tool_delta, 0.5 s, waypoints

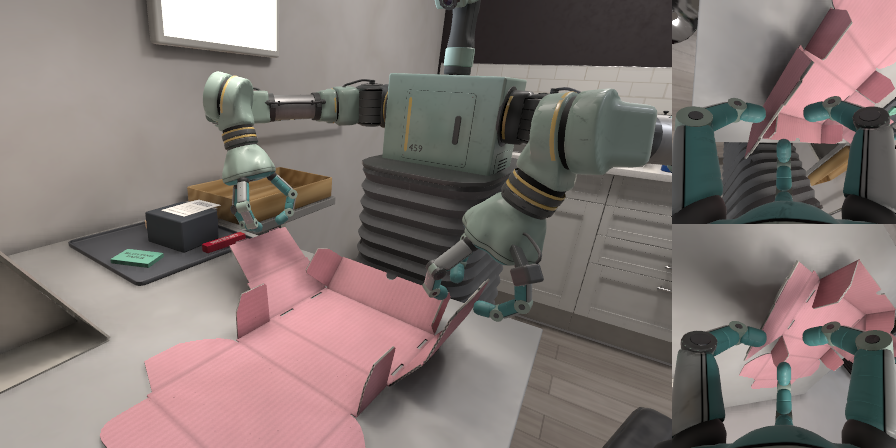R -117 256 670, 29 93 -23, 73 -37 -57, 45, tips 0 -30 133, 27 15 133, -27 15 133. L 171 254 453, -30 93 23, -89 -18 -42, 47, tips 0 32 133, 26 -15 133, -28 -16 133. Base. Camera 381, 2 34 94, 100 -5 0

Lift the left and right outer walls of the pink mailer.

R430533488520493498495t500502500i497499499m503499499 L441532494500515463516t500508508i509495510m493496508 B500500500
